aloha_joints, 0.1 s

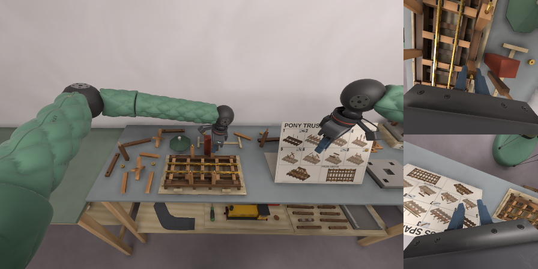R joints 117 82 -119 132 91 -86 16, 541 -428 1162, 0 0 -100, -54 84 0, 30. L joints 84 21 -102 104 80 -86 -5, 680 -47 989, 0 15 -99, 100 1 0, 17. Torso joints 828. Base. Head 1 43. Camera 145 -4 1592, 73 2 -69, 3 -100 0
[1.462, 0.372, -1.781, 1.808, 1.388, -1.501, -0.089, 0.16, 2.037, 1.428, -2.071, 2.298, 1.585, -1.502, 0.280, 0.27, 0.828, 0.000, 0.000, 0.000, 0.025, 0.750]

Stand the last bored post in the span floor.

[1.457, 0.370, -1.783, 1.799, 1.399, -1.500, -0.098, 0.00, 2.035, 1.428, -2.072, 2.298, 1.584, -1.500, 0.280, 0.27, 0.830, 0.000, 0.000, 0.000, 0.023, 0.749]
